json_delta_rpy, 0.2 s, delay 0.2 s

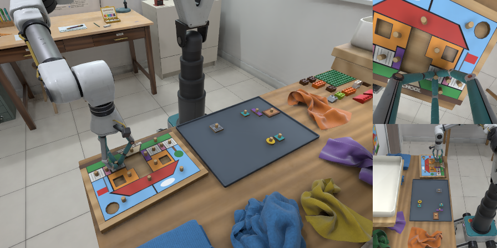R 406 -538 756, -1 -3 -100, -13 -99 3, 6, tips 0 -8 198, 9 6 199, -9 5 199. Base. Camera 912 -582 1288, -66 39 -64, 52 86 -1

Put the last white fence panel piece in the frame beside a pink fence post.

{"arm": {"grip": 0.01, "thumb": {"thumb_x": 0.0, "thumb_y": -3.4, "thumb_z": 1.4}, "index": {"index_x": 4.9, "index_y": 2.2, "index_z": 2.0}, "middle": {"middle_x": -4.5, "middle_y": 2.6, "middle_z": 2.0}}}
